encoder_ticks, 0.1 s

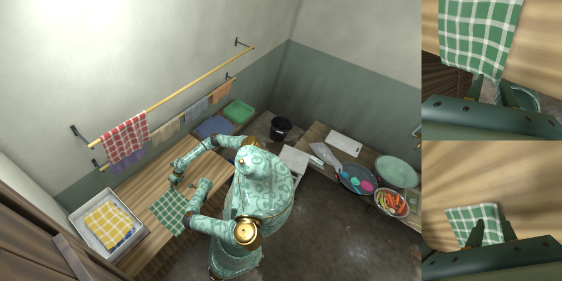R joints 54 36 -77 81 79 -62 -86, 509 -164 855, 22 28 -93, -51 -78 -36, 34. L joints 65 -9 -112 82 89 -110 105, 323 -47 858, 21 28 -94, -50 -79 -35, 35. Torso joints 430. Base. Camera 188 570 2275, 7 -64 -76, -99 -15 4
2657,2453,1171,2965,2951,1342,1075,34,2787,1942,779,2977,3066,801,3240,35,430,0,0,2048

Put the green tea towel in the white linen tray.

2697,2441,1157,2970,2989,1253,1127,38,2804,1983,812,3030,3075,824,3222,38,430,0,0,2048
